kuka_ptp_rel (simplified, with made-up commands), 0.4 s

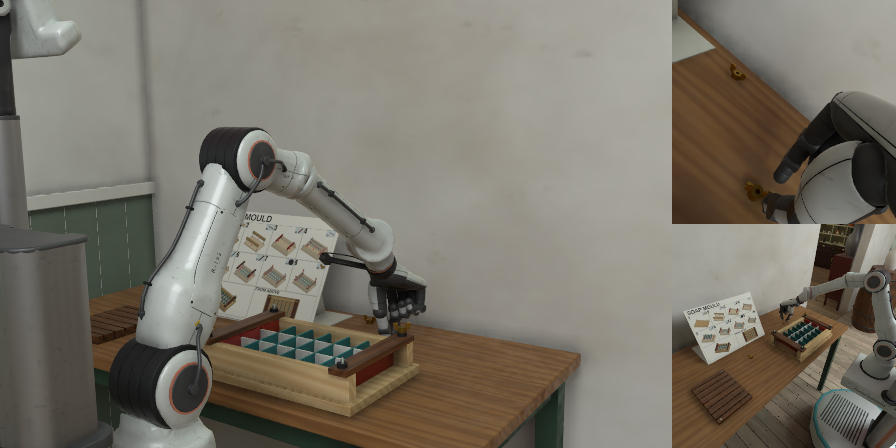R joints 3 24 99 16 20 -32, 758 4 43, 9 1 -100, 99 10 9, 4, tips 22 48 177, 22 85 178, 8 61 105, -14 57 94, -30 55 84. Torso joints 400. Base. Camera -652 -774 558, 83 54 -16, 54 -84 -2

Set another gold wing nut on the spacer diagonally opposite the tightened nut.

PTP_REL {A1 0.06, A2 1.19, A3 0.70, A4 3.29, A5 -2.01, A6 -2.42}
GRIP(3.9)
